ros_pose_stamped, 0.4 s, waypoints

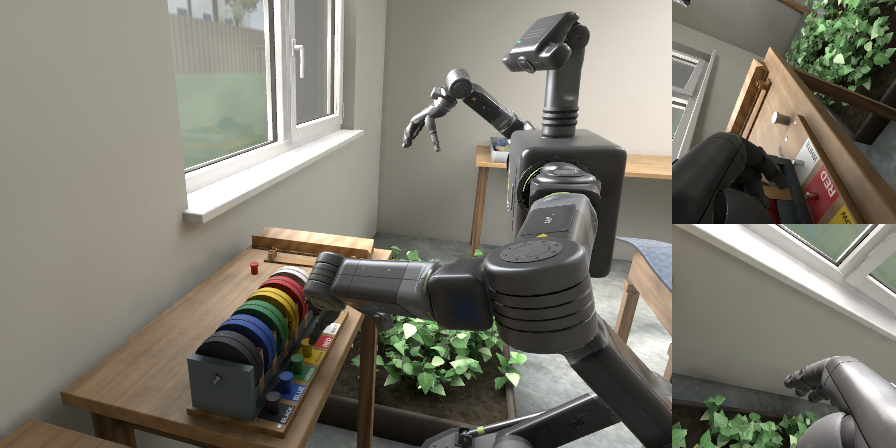R 331 -470 304, -1 0 -100, 91 -42 -1, 96, tips 15 -12 123, 21 106 124, 4 106 125, -13 107 122, -28 104 102. L 430 282 67, 45 -14 -88, 7 99 -11, 31, tips 23 -14 125, 15 -78 125, 7 -44 74, -10 -40 66, -21 -40 59. Base. Camera 190 988 534, 26 -91 -33, -96 -28 1
right_pose: {position: {x: 0.3309, y: -0.4703, z: 0.3040}, orientation: {x: -0.842, y: -0.539, z: 0.002, w: 0.002}}
right_gripper: {position: 0.0960}
right_thumb: {thumb_x: 0.0149, thumb_y: -0.0120, thumb_z: 0.1231}
right_index: {index_x: 0.0211, index_y: 0.1056, index_z: 0.1242}
right_middle: {middle_x: 0.0040, middle_y: 0.1063, middle_z: 0.1253}
right_ring: {ring_x: -0.0125, ring_y: 0.1067, ring_z: 0.1216}
right_little: {little_x: -0.0281, little_y: 0.1044, little_z: 0.1022}
left_pose: {position: {x: 0.4299, y: 0.2820, z: 0.0672}, orientation: {x: 0.022, y: 0.970, z: -0.064, w: 0.234}}
left_gripper: {position: 0.0313}
left_thumb: {thumb_x: 0.0233, thumb_y: -0.0143, thumb_z: 0.1248}
left_index: {index_x: 0.0150, index_y: -0.0777, index_z: 0.1252}
left_middle: {middle_x: 0.0065, middle_y: -0.0436, middle_z: 0.0744}
left_ring: {ring_x: -0.0101, ring_y: -0.0398, ring_z: 0.0662}
left_little: {little_x: -0.0212, little_y: -0.0395, little_z: 0.0594}
base: {forward: 0.0000, left: 0.0000, turn_left: 0.000}

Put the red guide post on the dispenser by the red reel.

right_pose: {position: {x: 0.3291, y: -0.4690, z: 0.3054}, orientation: {x: -0.842, y: -0.539, z: 0.001, w: 0.002}}
left_pose: {position: {x: 0.4380, y: 0.2725, z: 0.1611}, orientation: {x: 0.015, y: 0.970, z: -0.064, w: 0.236}}
left_thumb: {thumb_x: 0.0161, thumb_y: -0.0147, thumb_z: 0.1246}
left_index: {index_x: 0.0150, index_y: -0.0782, index_z: 0.1252}
left_middle: {middle_x: 0.0065, middle_y: -0.0436, middle_z: 0.0741}
left_ring: {ring_x: -0.0102, ring_y: -0.0397, ring_z: 0.0662}
left_little: {little_x: -0.0209, little_y: -0.0395, little_z: 0.0595}
base: {forward: 0.0001, left: 0.0001, turn_left: 0.001}
